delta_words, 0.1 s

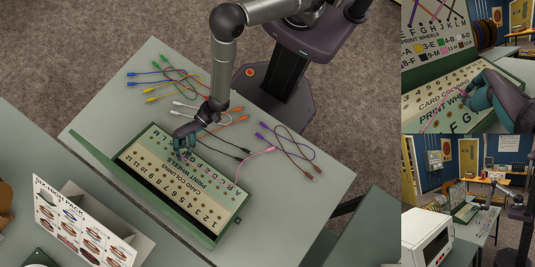R -75 1283 348, -12 55 -83, -97 -22 -1, 3, tips 15 32 124, 16 55 126, 6 46 63, -10 43 56, -22 42 51. Base. Camera 2192, -1 95 32, 100 1 0

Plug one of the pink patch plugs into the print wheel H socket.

R right 1 near 2 tipaway 0 close 3t503514496i502485494m500499501r500500500l500500500 B500500500
